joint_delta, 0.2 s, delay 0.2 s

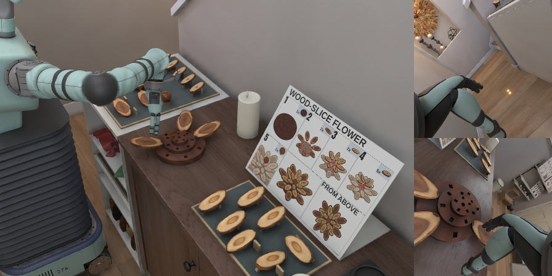R joints 97 94 -88 114 -130 130 -70, 412 -399 901, -2 23 -97, -49 -85 -18, 80, tips 13 -6 104, 18 86 105, 3 88 106. L joints -52 31 53 134 101 -68 -4, 179 490 809, 0 0 -100, -100 0 0, 81, tips 13 10 103, 18 -89 104, 3 -90 105. Torso joints 164. Base. Camera -78 -1558 1816, 40 67 -62, 85 -52 -1

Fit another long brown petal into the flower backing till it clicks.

R496403561544545578763498t500500500i500500500m500498499 L501500499499499500500500t500500500 B500500500
